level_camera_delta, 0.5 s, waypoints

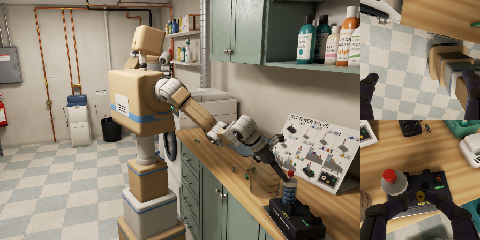R 359 450 870, 63 77 -4, -7 0 -100, 11, tips 0 -13 146, 0 14 146. L -97 366 1956, 0 100 0, 53 0 -85, 126, tips 0 75 146, 0 -74 147. Base. Camera 642, -1 26 97, 100 2 0

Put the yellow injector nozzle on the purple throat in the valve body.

R503570480499474513489t500508497i500488496 L500500500 B500500500
